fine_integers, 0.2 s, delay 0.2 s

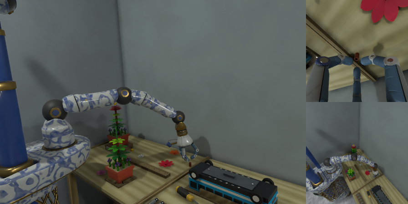R 525 -472 39, 2 -21 -98, 99 12 0, 21, tips 0 -19 133, 16 9 132, -16 9 132. Base. Camera -552 -942 599, 83 53 -18, 53 -85 -6
52502,-47248,3887,19703,22327,-2137,2100,0,-1869,13261,1634,906,13228,-1571,904,13236,0,0,0

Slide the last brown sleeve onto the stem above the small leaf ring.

52593,-47813,1309,19696,22310,-2082,2084,0,-1821,13262,1568,907,13216,-1506,849,13232,13,11,2
